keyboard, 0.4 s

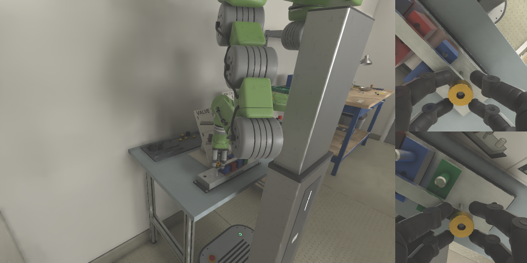R 273 453 843, 0 100 0, 31 0 95, 17, tips 18 -17 147, 18 17 147, -18 17 147, -18 -17 147. L 106 453 706, 0 100 0, -7 0 -100, 18, tips 19 17 147, 18 -17 146, -18 -17 146, -18 17 147. Base. Camera 551, 2 40 92, 100 -4 0

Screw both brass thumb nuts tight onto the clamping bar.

R> x14 thumb 0 9 0 index 0 -7 0 middle 0 -8 0 ring 0 9 0 L> x12 thumb 1 -8 0 index 0 7 0 middle 0 6 0 ring 0 -7 0
